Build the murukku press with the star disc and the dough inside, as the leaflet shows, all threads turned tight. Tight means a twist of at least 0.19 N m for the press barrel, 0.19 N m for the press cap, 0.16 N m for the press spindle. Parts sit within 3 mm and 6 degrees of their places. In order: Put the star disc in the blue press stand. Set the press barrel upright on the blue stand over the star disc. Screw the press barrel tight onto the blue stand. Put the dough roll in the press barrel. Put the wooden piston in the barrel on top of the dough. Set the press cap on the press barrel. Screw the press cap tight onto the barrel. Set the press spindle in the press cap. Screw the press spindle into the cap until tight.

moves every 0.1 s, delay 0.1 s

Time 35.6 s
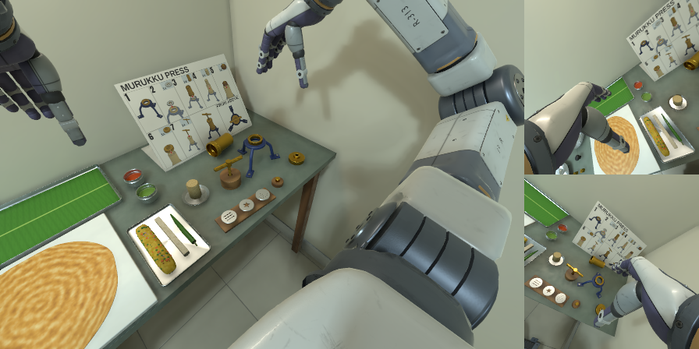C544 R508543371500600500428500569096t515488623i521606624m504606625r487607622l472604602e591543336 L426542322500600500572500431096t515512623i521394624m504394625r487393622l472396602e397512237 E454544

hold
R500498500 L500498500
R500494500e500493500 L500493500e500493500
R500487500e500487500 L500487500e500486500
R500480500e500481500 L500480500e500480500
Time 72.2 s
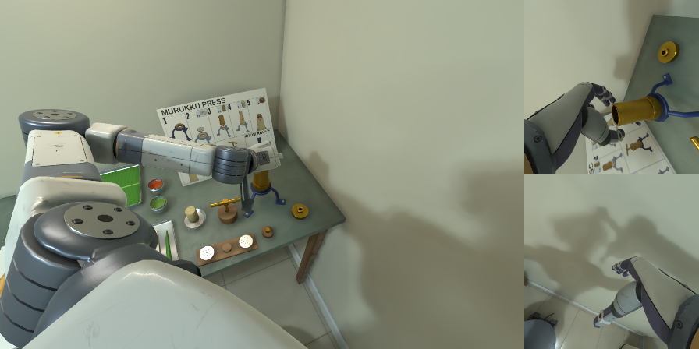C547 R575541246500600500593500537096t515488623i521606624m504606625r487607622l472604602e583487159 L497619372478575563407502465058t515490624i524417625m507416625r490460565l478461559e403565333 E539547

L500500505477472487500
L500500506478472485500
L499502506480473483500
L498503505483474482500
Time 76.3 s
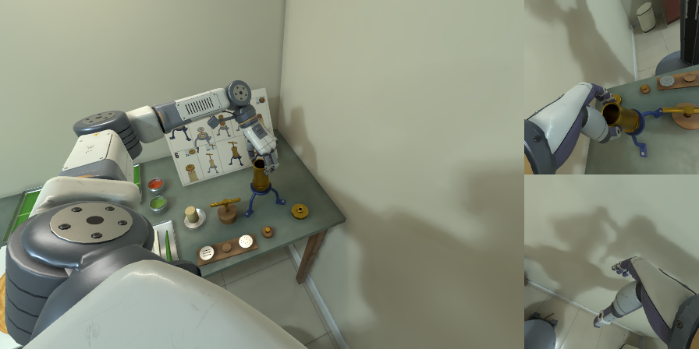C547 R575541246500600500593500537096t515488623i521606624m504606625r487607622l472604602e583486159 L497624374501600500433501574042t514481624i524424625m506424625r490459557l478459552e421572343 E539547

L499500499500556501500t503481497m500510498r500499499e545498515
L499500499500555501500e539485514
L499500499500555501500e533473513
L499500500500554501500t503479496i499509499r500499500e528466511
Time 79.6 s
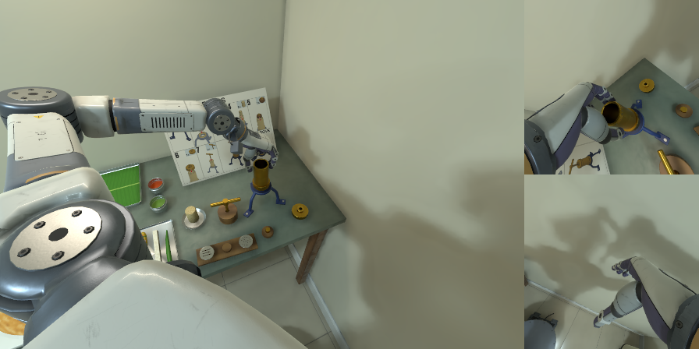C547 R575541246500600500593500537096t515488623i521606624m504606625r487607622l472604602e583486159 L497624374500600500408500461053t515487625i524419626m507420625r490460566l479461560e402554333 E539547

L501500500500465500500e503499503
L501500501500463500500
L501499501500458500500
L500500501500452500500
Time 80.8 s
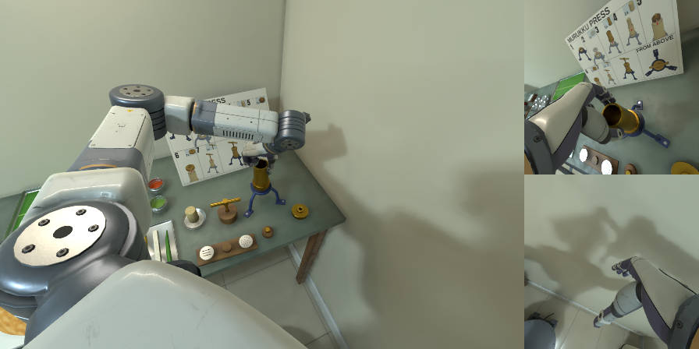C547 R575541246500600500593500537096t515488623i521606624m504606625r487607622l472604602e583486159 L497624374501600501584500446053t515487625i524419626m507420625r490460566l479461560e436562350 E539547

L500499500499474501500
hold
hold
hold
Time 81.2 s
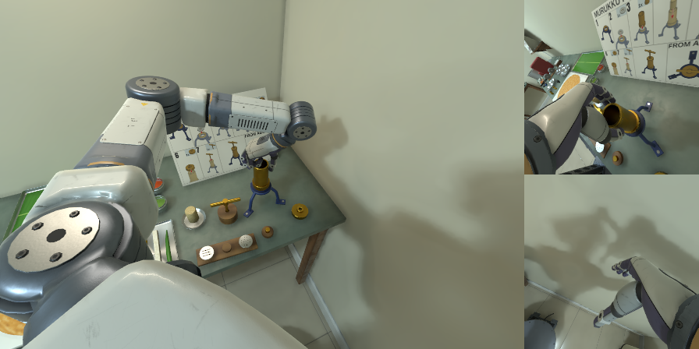C547 R575541246500600500593500537096t515488623i521606624m504606625r487607622l472604602e583486159 L497624374499600500597501474053t515487625i524419626m507420625r490460566l479461560e444559353 E539547

hold
L500501500t500495500i500505500m500505500e499497500
L500501500500501499500e498494500
L500500500500502499500t499500500i500505500m500505500e498493500
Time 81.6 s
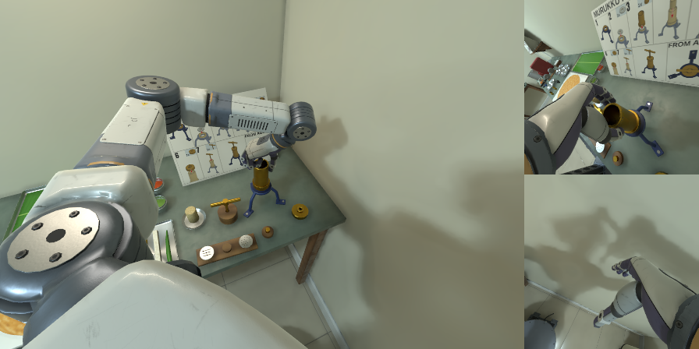C547 R575541246500600500593500537096t515488623i521606624m504606625r487607622l472604602e583487159 L497624374500600500596500474049t515486625i524422626m507422625r490460566l479461560e444559353 E539547

L499500500500503500500t500501500i500506500m500505500e498494500
L500501500500507500500i500506500m500501500e497494500
L501500500500515500500t500494499i500502499m500501499
L501500500500533500500t501485498i499504499m500504498r500499498l500499498
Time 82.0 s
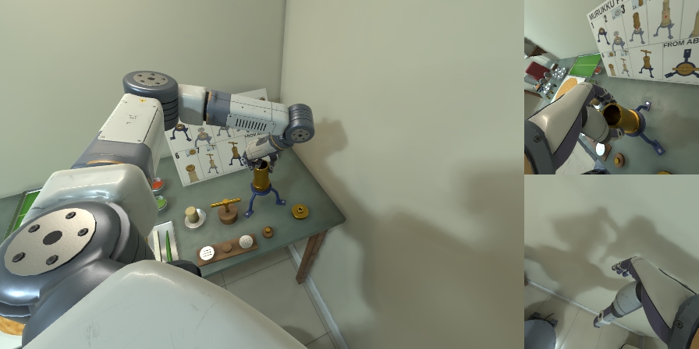C547 R575541246500600500593500537096t515488623i521606624m504606625r487607622l472604602e584486159 L497624374500600500594500466046t515487625i524426626m507426626r490460566l479461560e444556353 E539547

L501500500500551500500t501478496i499508498m499508497r500500497l501500497
L500500500500560500500i499510498m499509497r500500497l501500497
L499500500500562499500t501480496i499512498m500511497r500500497l501499497
L499500500500562500500t500480496r500500497l501500498
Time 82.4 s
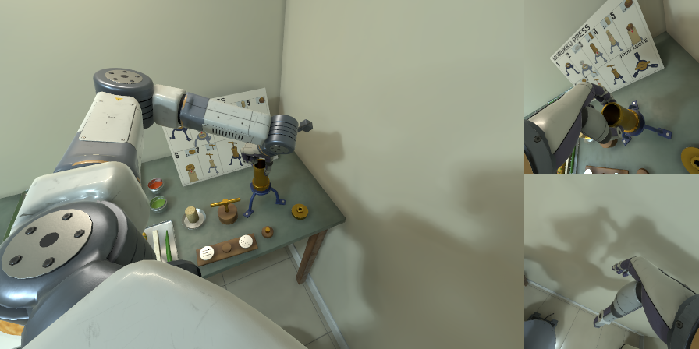C547 R575541246500600500593500537096t515488623i521606624m504606625r487607622l472604602e583486159 L497625374500600500549500413043t516483624i524425625m506426625r490460563l479461557e432554350 E539547

L500500499500561500500m500510498r500500497l500500498
L500500499500559500500r500500497l500500498
L499500499500555500500
L499500499500548499500r499499498l500499498
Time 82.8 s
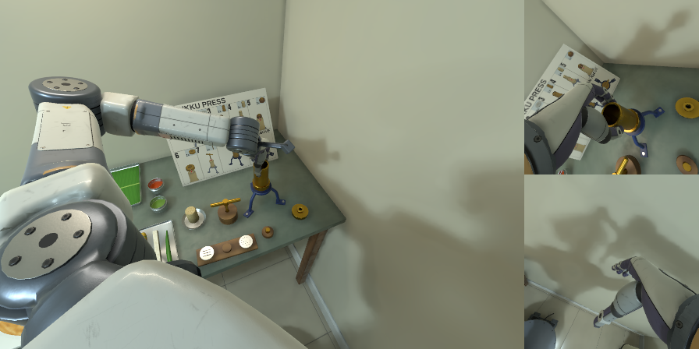C547 R575541246500600500593500537096t515488623i521606624m504606625r487607622l472604602e583487159 L497625374499600500467500406043t516483624i524425625m506426625r491460559l479460554e411553340 E539547

L499500499499542499500
L499500499499537500500e490496493
L499500499499535500500i499513498m500512497r500499499l500499499
L498500499499534500500
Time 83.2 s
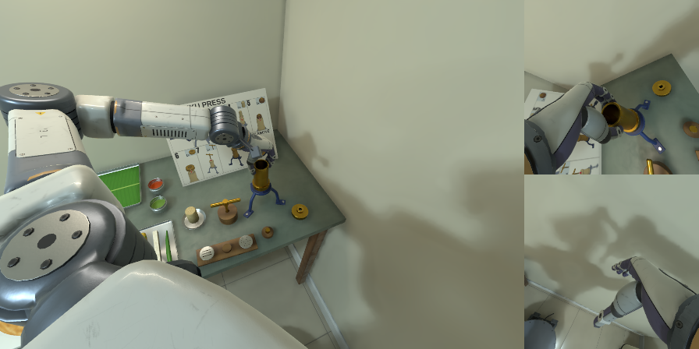C547 R575542246500600500593500537096t515488623i521606624m504606625r487607622l472604602e583487158 L497625374499600501419499441043t515482624i524425626m506425625r490459558l479459552e403553334 E539547

L498500499499533500500
L498500499499534500500r500499499
L498500499498536500500
Re500501500 L499500499498539500500e518497514
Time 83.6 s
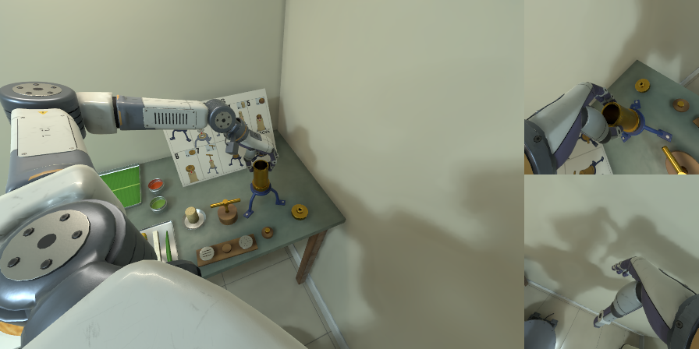C547 R575542246500600500593500537096t515488623i521606624m504606625r487607622l472604602e583486159 L497625374499600501401500485042t515482624i524424626m506425626r490458556l478459551e404553335 E539547

L499500499499540500500
L498500500499546501500
L498500499499555501500
L499500499498561501500e550502526
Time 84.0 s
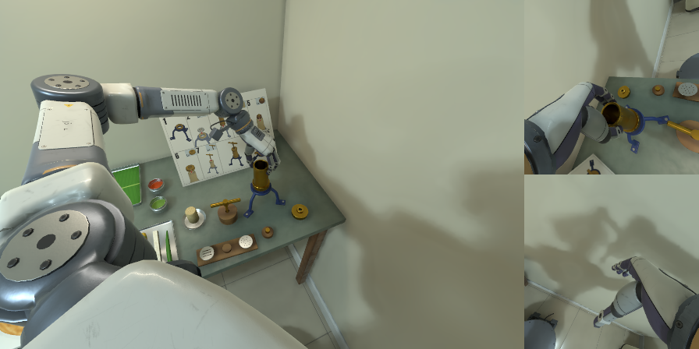C547 R575542246500600500593500537096t515488623i521606624m504606625r487607622l472604602e583486159 L497625374500600502411499546042t515482624i524425626m506425626r490458556l478459551e412553341 E539547

L499500500498561501500
L499500500499561501500e553500519
L499500500500561501500
L499500500501562501500e546496511
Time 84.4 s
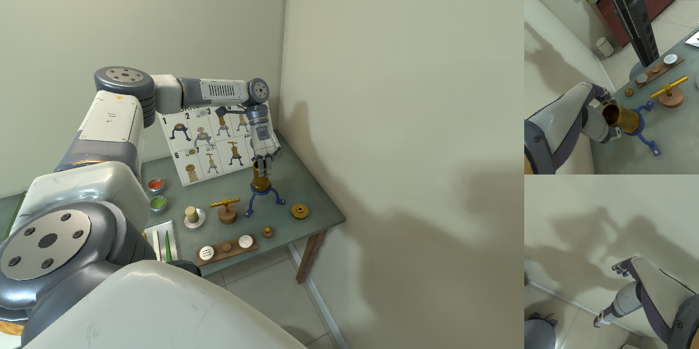C547 R575541246500600500593500537096t515488623i521606624m504606625r487607622l472604602e583486159 L497625374501600500479500598042t514483624i524425626m505425626r490458556l478459551e433553350 E539547

L499500500500560501500
L499500500500553501500
L499500500500543500500
L499500500500526500500e508495501
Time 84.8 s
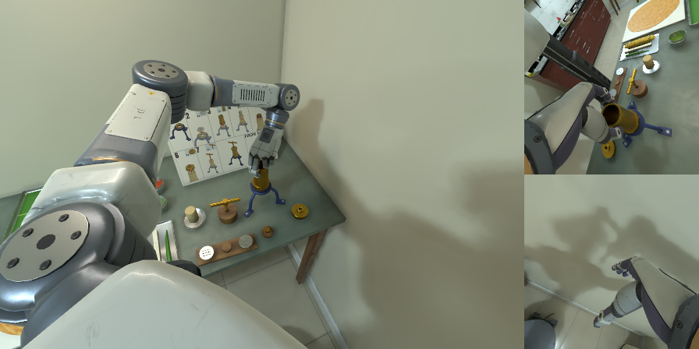C547 R575541246500600500593500537096t515488623i521606624m504606625r487607622l472604602e583486159 L497625374500600500555500583042t514483624i524426626m505426626r490458556l478459551e448552354 E539547

L499500500500511500500
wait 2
Lt503479496i498510497m501510497r500499499
Lt502486498i499507498m501506498r500499500
Lt500497500i500502500m500502500r500501500
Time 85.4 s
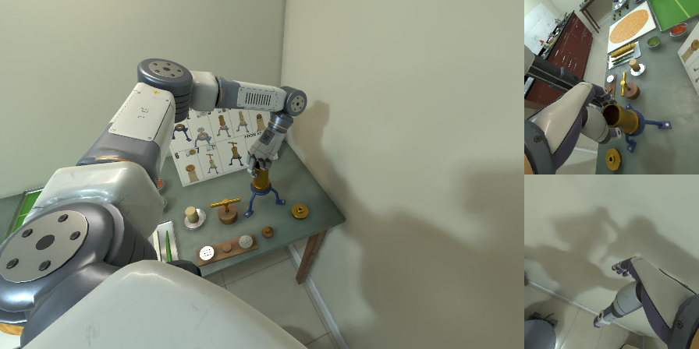C547 R575541246500600500593500537096t515488623i521606624m504606625r487607622l472604602e583486159 L497625374500600500568500573043t514484624i524426625m506427625r490457556l478459551e451552354 E539547

L500499500501498500500t500501500i500499500m499499500r500501500
Lt500503500i500497500m499497500
L500500500500496500500t500505500i500492500m500493500r500500501l500500501
L500500500500491500500t501504500i500494500m501493500r500501502
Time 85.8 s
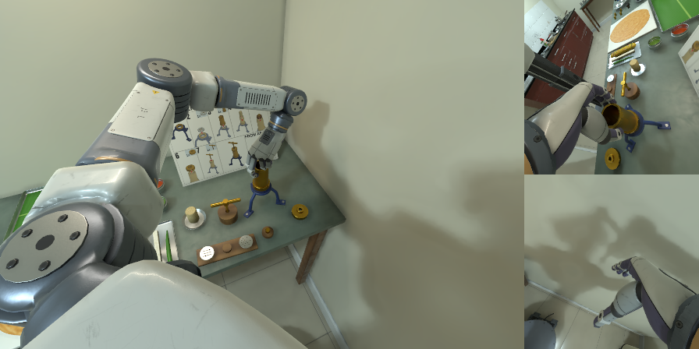C547 R575541246500600500593500537096t515488623i521606624m504606625r487607622l472604602e583486159 L497625374500600501567500574048t514487624i524424625m505424626r490458556l478459551e451552354 E539547

L500500500500481500500t501500500i500497500m501496500r500501506l501502505
L500500500500463499500t501498500m501500500r500501504l500501503e485503499
L500501500500447499500l501502504
L499500500500440499500r500500502l501502503
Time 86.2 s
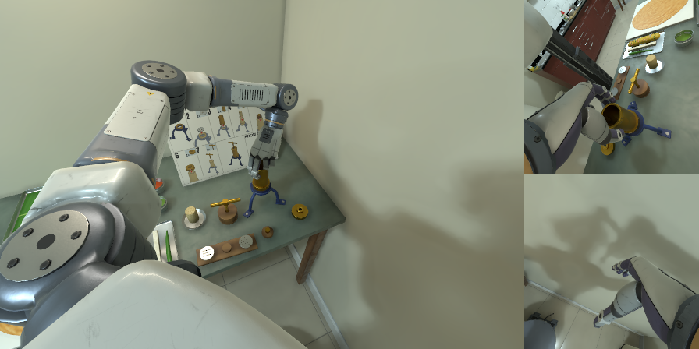C547 R575541246500600500593500537096t515488623i521606624m504606625r487607622l472604602e583486159 L497625374500600501535499594054t515488624i524419626m506419626r490459561l478460555e448552353 E539547

L499500500500439500500t500499500l501501503e458501491
L499500500500439500500r500500502
L500499500500438499500r500500502
L500499500500439499500r500500502l500500501e447497479
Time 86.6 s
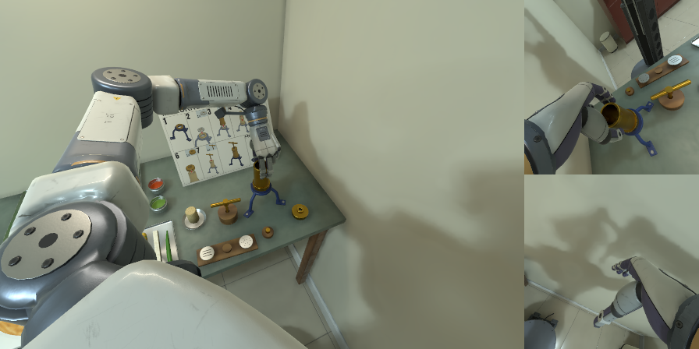C547 R575541246500600500593500537096t515488623i521606624m504606625r487607622l472604602e584486159 L497625374498600501451499587053t515487624i524419626m506420626r490460564l479461558e432553350 E539547

L500499500500441499500r500500502
L501500499500446499500
L501500499501450499500
L501499499501456499500
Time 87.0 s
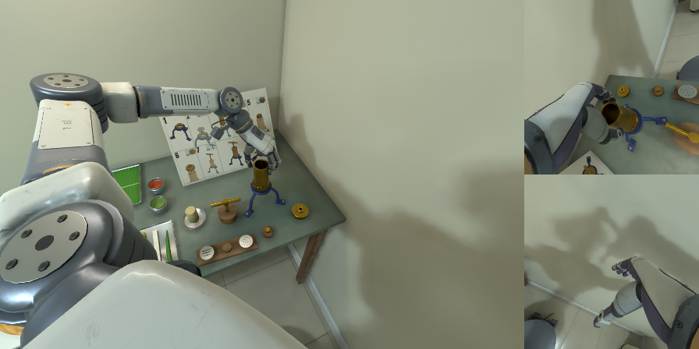C547 R575541246500600500593500537096t515488623i521606624m504606625r487607622l472604602e584487159 L497625374498600500403498525053t515487624i524419626m506420626r490460566l479461559e413552341 E539547

L500499500501461499500
L500500500500466499500
L500501499500467499500
L501500499500467500500
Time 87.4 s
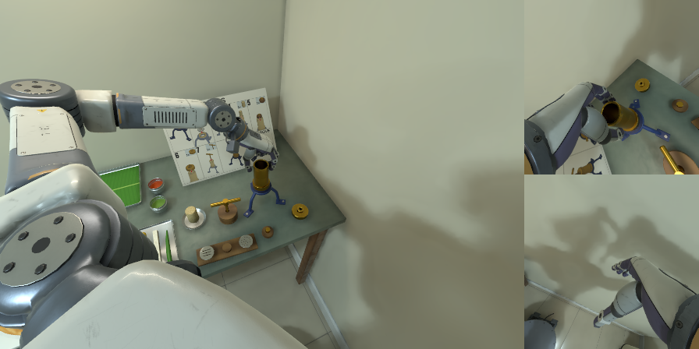C547 R575541246500600500593500537096t515488623i521606624m504606625r487607622l472604602e583486159 L497625374499600500404499471053t515487624i524419626m506420626r490460566l479461559e404552335 E539547

L501499500500466500500
L500499501500466500500
L500500501500464500500
L500500501500460500500e514499512
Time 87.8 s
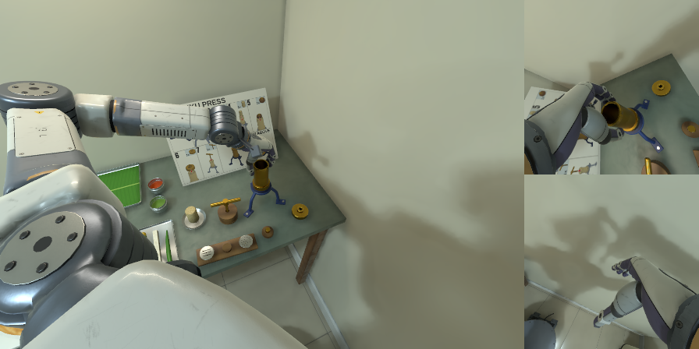C547 R575541246500600500593500537096t515488623i521606624m504606625r487607622l472604602e583486159 L497625374499600499429499430053t515487624i524419626m506420626r490460566l479461559e403552334 E539547

L501500501501456500500
L501500501501451500500
L501501500500445500500e543499527
L501500500500440500500
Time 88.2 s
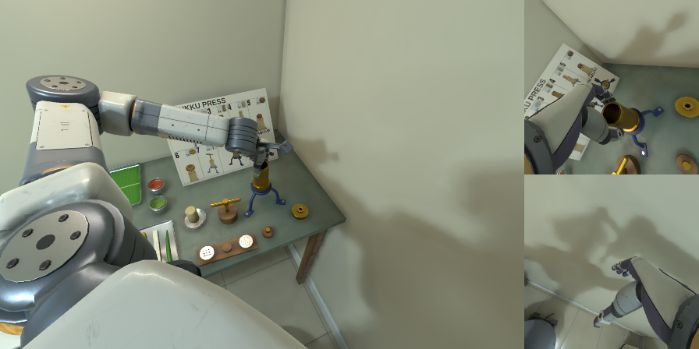C547 R575541246500600500593500537096t515488623i521606624m504606625r487607622l472604602e583486159 L497625374500600499485500401053t515487624i524419626m506420626r490460566l479461559e411553340 E539547

L500500501500438501500
Re500501500 L500501500499438501500e553504520
L500501499499438501500
L500499499500445501500
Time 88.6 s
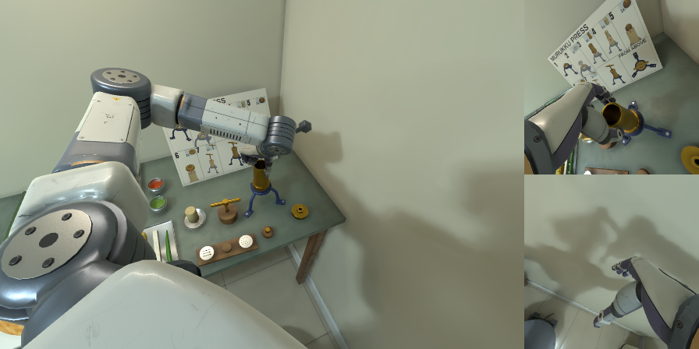C547 R575541246500600500593500537096t515488623i521606624m504606625r487607622l472604602e583486159 L497625374501600500566499425053t515487624i524419626m506420626r490460566l479461559e431554350 E539547

L500500499499455501500
L500500500499471500500e516503503
L500500500499487500500
hold
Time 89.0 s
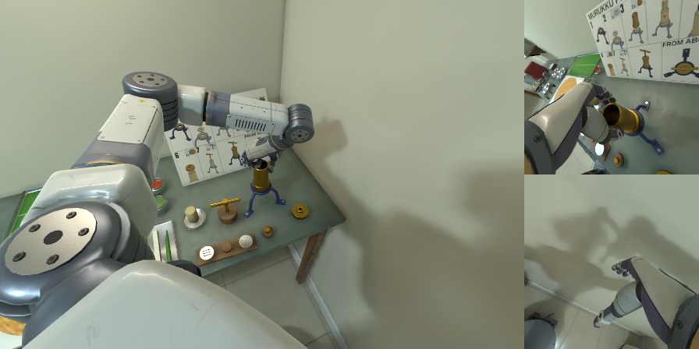C547 R575541246500600500593500537096t515488623i521606624m504606625r487607622l472604602e583486159 L497625374501600500595499470053t515487624i524419626m506420626r490460566l479461559e443557352 E539547

hold
Lt500499500i500501500m500502500
Lt500495500i500505500m500506500
L500500500500501501500
L500500500500502501500t501500500i500505500m500506500
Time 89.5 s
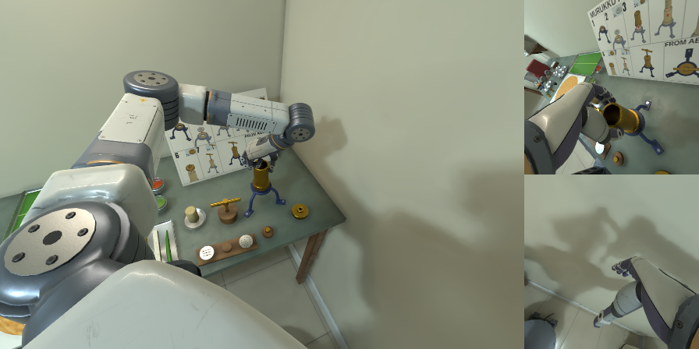C547 R575541246500600500593500537096t515488623i521606624m504606625r487607622l472604602e583486159 L497625374501600500596499471050t515486624i524421626m506422626r490460566l479461559e444556353 E539547

L500500500500503500500t500501500i500505500m500501500
L500500500500508500500t500499500i500501500m500501499
L500501500500516500500t500491499i499503499m500504498r500500499
L500501500500533500500t501483498i499506499m500508498r500500497l500499498
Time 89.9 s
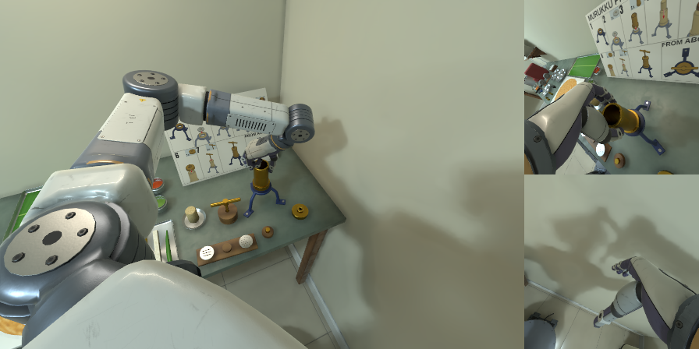C547 R575541246500600500593500537096t515488623i521606624m504606625r487607622l472604602e583486159 L497625374500600500594500465046t515486625i524425626m506425626r490460566l479461559e443556353 E539547

L500500500500550500500t501478496i499510498m500510497l501500497e468491493
L500500500500560500500t500480496r500500497l501500497
L500500500500562500500t500480496i499511498m500511497r500500497l501499497
L500500499500561500500l500500498e448495479
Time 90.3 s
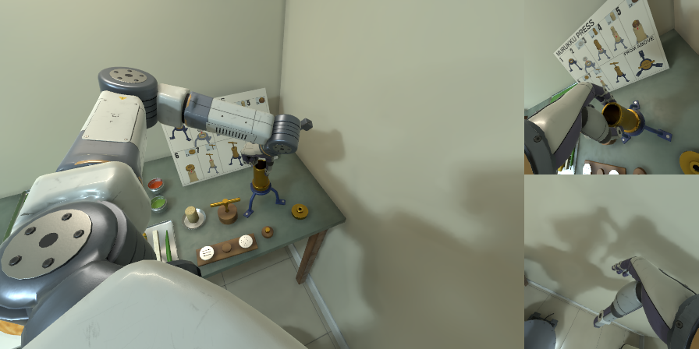C547 R575541246500600500593500537096t515488623i521606624m504606625r487607622l472604602e583486159 L497625374500600500555500417043t516483624i524425625m506426625r491460563l479461557e431554350 E539547

L500500499500560499500r499500497l500500498
L500500499500558499500l500500498
L499500498500554500500r500499497l500499498
L499500498500548500500
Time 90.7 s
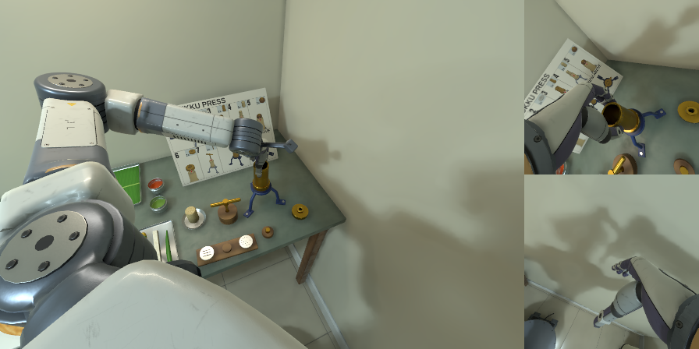C547 R575541246500600500593500537096t515488623i521606624m504606625r487607622l472604602e584487159 L497625374500600500474500403043t516483624i524425625m506426625r490460559l479461554e411552340 E539547

L499500498499540499500
L499500498499535499500m500512497r499499499l500499499
L499501499499534500500
L499500499499533500500
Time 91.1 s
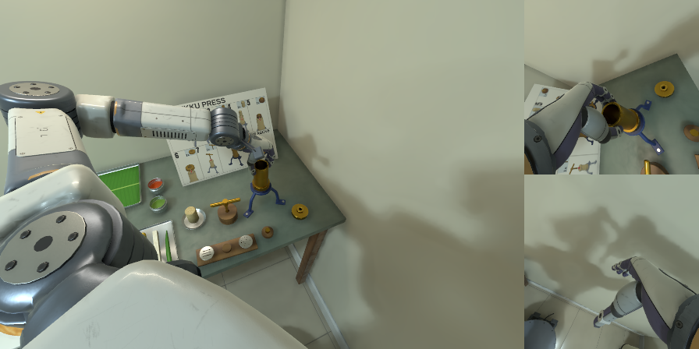C547 R575541246500600500593500537096t515488623i521606624m504606625r487607622l472604602e583486158 L497625374500600501423500436043t515482624i524424625m506425625r490459557l479460552e403552333 E539547

L498500499499532500500r500499499l500499499e503497504
L498501499499533500500
L498501499499534500500
L499500499498538500500
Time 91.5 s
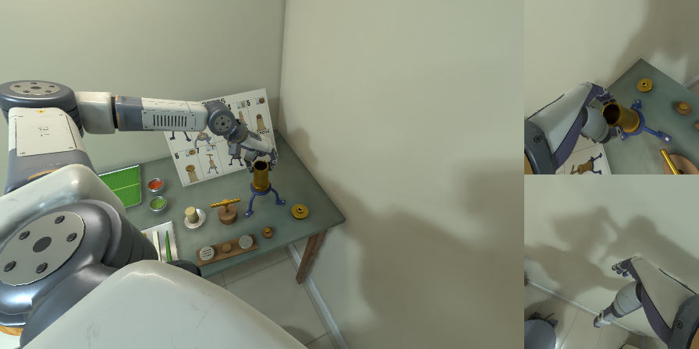C547 R575542246500600500593500537096t515488623i521606624m504606625r487607622l472604602e583486159 L497626374500600501402500478043t515482624i524424625m506425625r490458556l478458551e404552334 E539547

L499500499498541500500
L499500499499546501500
L498500499499553501500e539503524
L498500499498559501500
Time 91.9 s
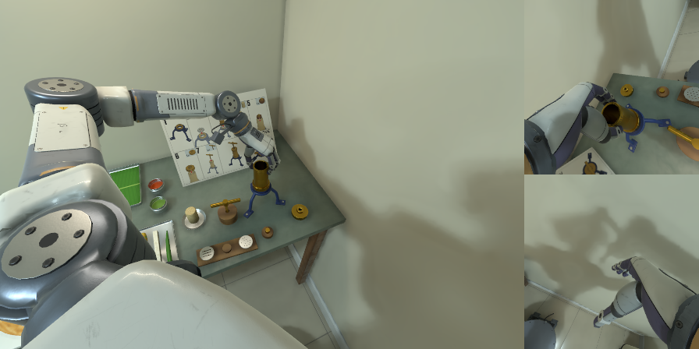C547 R575542246500600500593500537096t515488623i521606624m504606625r487607622l472604602e583486159 L497626374500600502406500535043t515482624i524424625m506425626r490457556l478458551e412554340 E539547

L498500499498562501500e553502524
L499501499499562501500
L499500499500561501500e553500517
L499500499500561501500
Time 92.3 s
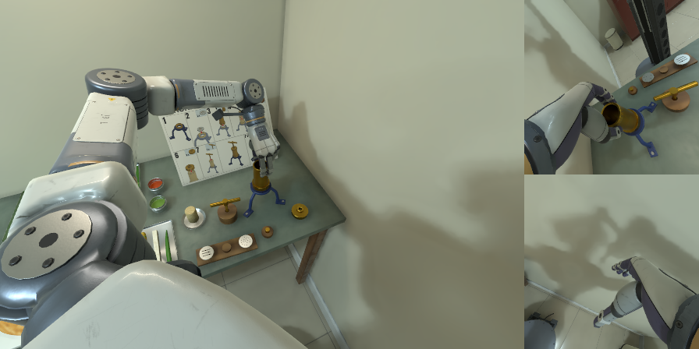C547 R575541246500600500593500537096t515488623i521606624m504606625r487607622l472604602e583486159 L497625374501600501465500594042t514482624i524425625m506425625r490457556l478458551e432554350 E539547

L499500500500561501500e541497508
L499500500500557501500t504480496
L499500500500546501500
L499500500500532501500e511495501
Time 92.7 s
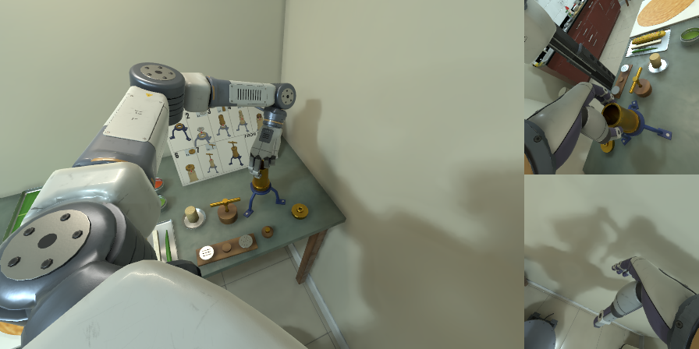C547 R575541246500600500593500537096t515488623i521606624m504606625r487607622l472604602e583486159 L497625374501600500548500588043t514483624i524426625m506426625r490457556l478458551e448553353 E539547

L499500501500515500500
L499500501500504500500
hold
hold
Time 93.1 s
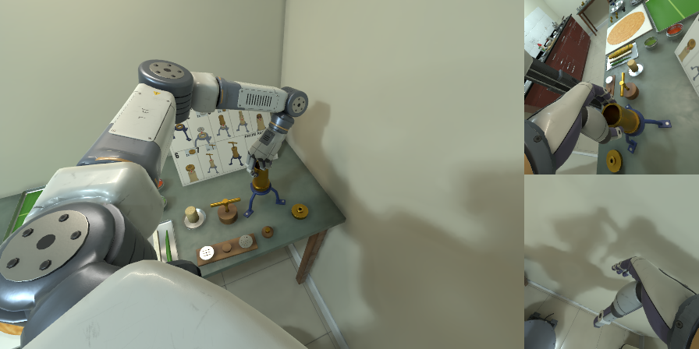C547 R575541246500600500593500537096t515488623i521606624m504606625r487607622l472604602e583486159 L497625374500600500571500570043t515484624i524426625m506427625r490457556l478458551e451552354 E539547

Lt501483497i499508499m500508498
L499500500500498500500t500493499i500503499m500503499
L499500500500497500500t500501500i500499500m500499500
L499500501500496499500t500503500i500497500m500497500
L500500501500491499500t501504500i500495500m500495500
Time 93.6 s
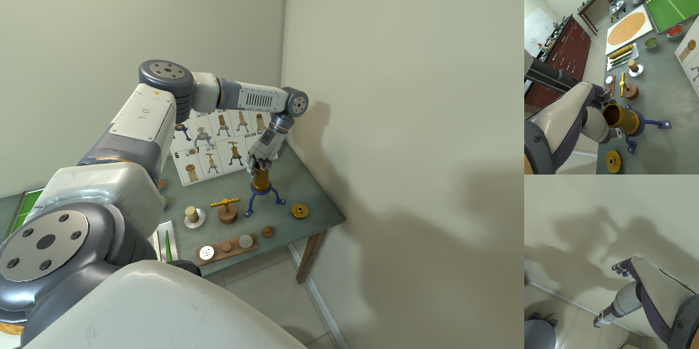C547 R575541246500600500593500537096t515488623i521606624m504606625r487607622l472604602e583486159 L497625374499600500570501571045t514485624i524425625m506426625r490457556l478458551e451552354 E539547

L500500500500483500500t501503500
L500500499500466500500t500501500i500497500m500496500r500501502l500501501e489502499
L500500500500450499500t500499500r500501504l501502503
L500500500500441499500l501502506
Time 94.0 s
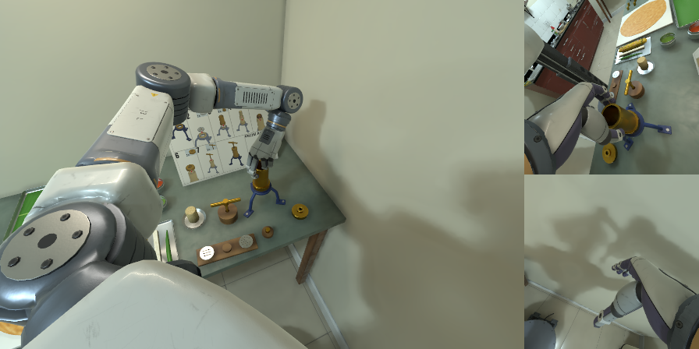C547 R575541246500600500593500537096t515488623i521606624m504606625r487607622l472604602e583486159 L497626374500600500550500587053t515489624i524421625m506421625r490458557l478458551e449553354 E539547

L499501500500440500500r500501506l500500504e460503492
L499500500500439500500t500499500l500500502
L500499500500439499500r500501505l500500502
L501499500500438499500r500500502e447496480
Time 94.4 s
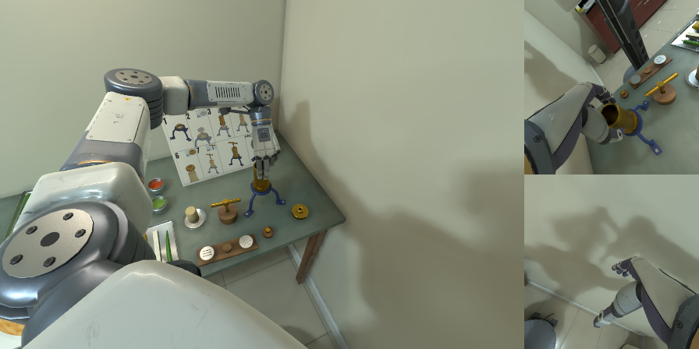C547 R575541246500600500593500537096t515488623i521606624m504606625r487607622l472604602e584486159 L497626374499600500469499595053t515488624i524420625m506419625r490459563l478460556e434555350 E539547

L500499500500439499500r500500502
L501499499500443499500l501500501
L500499499501447499500
L501499499501454499500l500500501
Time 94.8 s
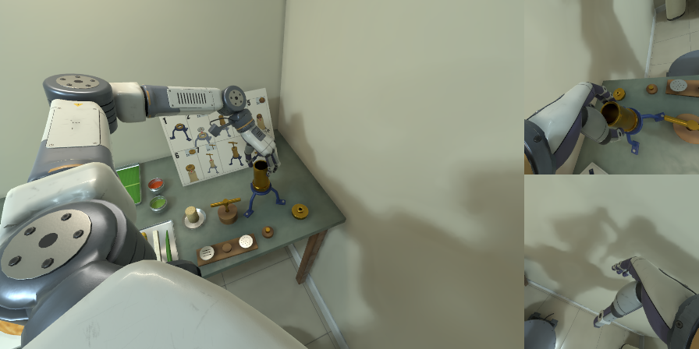C547 R575541246500600500593500537096t515488623i521606624m504606625r487607622l472604602e584487159 L497626374499600500408499539053t515487624i524420625m506419625r490460566l478460558e414553342 E539547

L501499500501461499500l500501501
L501500499500465499500
L501499500500467499500
L500500499500467499500
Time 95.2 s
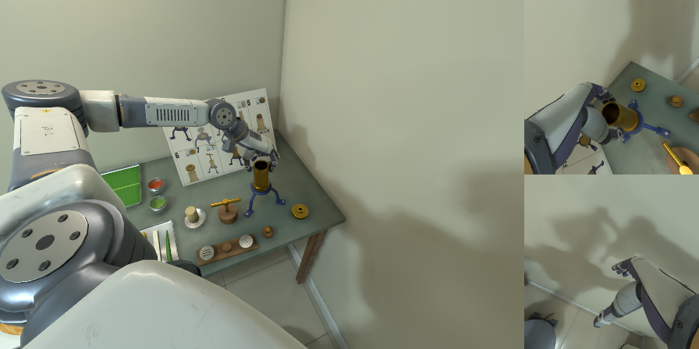C547 R575541246500600500593500537096t515488623i521606624m504606625r487607622l472604602e583486159 L497626374499600500402499481053t515487624i524420625m506419625r490460566l478461559e404553335 E539547

L500500500500467500500
L500500500500467500500
L501500501500465500500
L501500501500462500500
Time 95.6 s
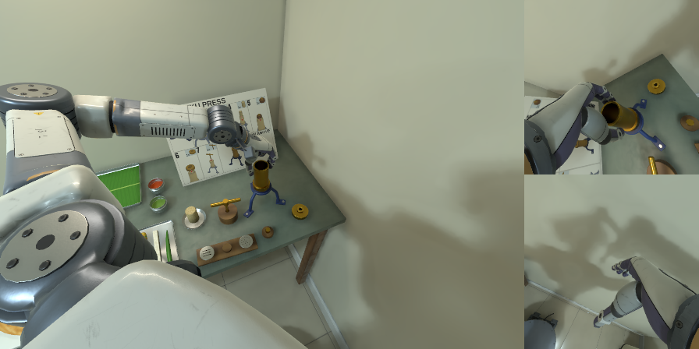C547 R575541246500600500593500537096t515488623i521606624m504606625r487607622l472604602e583486159 L497626373500600500421500439053t515487624i524420625m506419625r490460566l478461559e403553334 E539547

L500500501500457500500e519500515
L500500501501452500500
L501499501501446500500e539499526
L501500500500441500500
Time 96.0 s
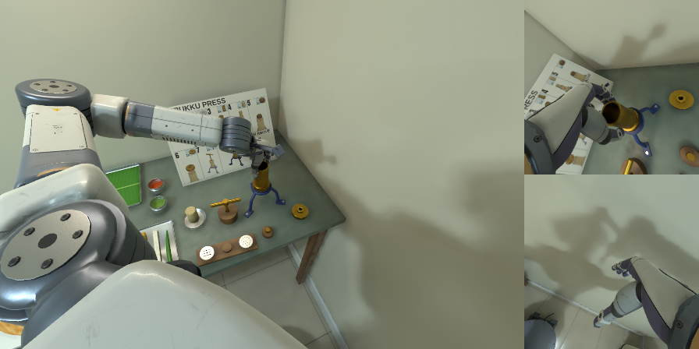C547 R575541246500600500593500537096t515488623i521606624m504606625r487607622l472604602e583486159 L497626374500600500469500405053t515487624i524420625m506419625r490460566l478461559e409553339 E539547

L501500501500439501500
L500501500499438501500e556504523
Re499501499 L500500500499439501500
L500499500499443501500
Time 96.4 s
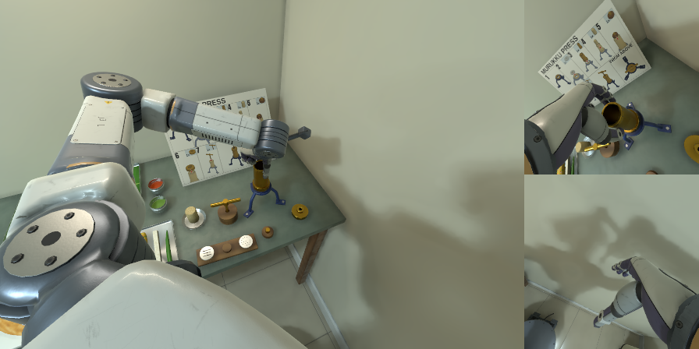C547 R575541246500600500593500537096t515488623i521606624m504606625r487607622l472604602e583486159 L497625374501600500551500414053t515487624i524420625m506419625r490460566l478461559e429554349 E539547

L500500499499454501500
L500501499499468501500
L500500500500484500500
hold
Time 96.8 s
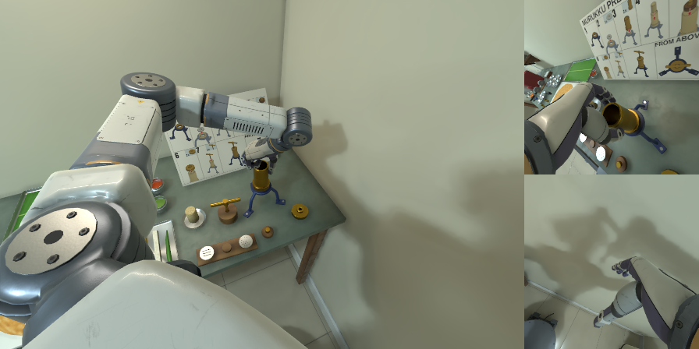C547 R575541246500600500593500537096t515488623i521606624m504606625r487607622l472604602e583486159 L497625374500600500593500464053t515487624i524420625m506419625r490460566l478461559e443557352 E539547

hold
hold
L500499500499501501500t500495500i500505500m500505500
hold
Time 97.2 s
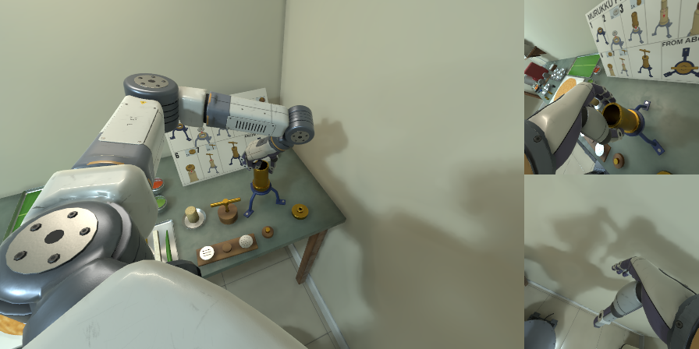C547 R575541246500600500593500537096t515488623i521606624m504606625r487607622l472604602e583486159 L497625374500600500595500468053t515487624i524420625m506419625r490460566l478461559e443557353 E539547

L500500500499502500500t499500500i500505500m500505500
L500500500500503500500t500501500i500505500m500505500
L500500499500508500500i499500500m500505500
L500500499500515500500t500499500i499500500m500501500
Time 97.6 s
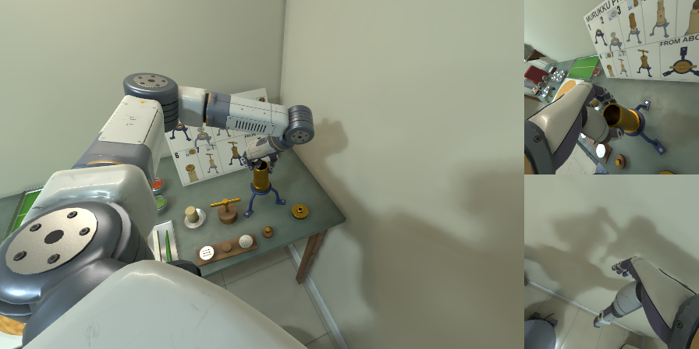C547 R575541246500600500593500537096t515488623i521606624m504606625r487607622l472604602e583486159 L497625374499600500593500464046t515486624i524425625m506426626r490460566l478461559e443557353 E539547

L500500500500532499500t500491499i499504499m500503498r500500499l500500499
L501500500500547499500t501483498i500509499m500506498r500500497l501500497
L501500500500556500500t501479496i499511498m500510497
L500500500500557500500r500500497l501499497e455492485
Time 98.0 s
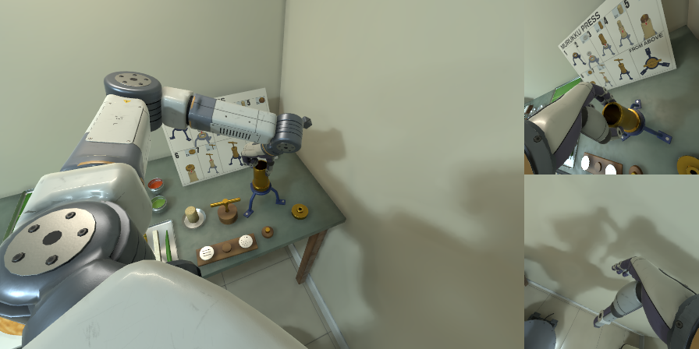C547 R575541246500600500593500537096t515488623i521606624m504606625r487607622l472604602e583486159 L497625374500600499564500423043t515483624i524424625m506426625r490460564l479461557e435556351 E539547

L500500500500557500500i499512498m500512497r500500497
L500500499500557500500r500500497l501499498
L501500499500558500500r500500497l500500498
L500500498500556499500r500500497l500500498
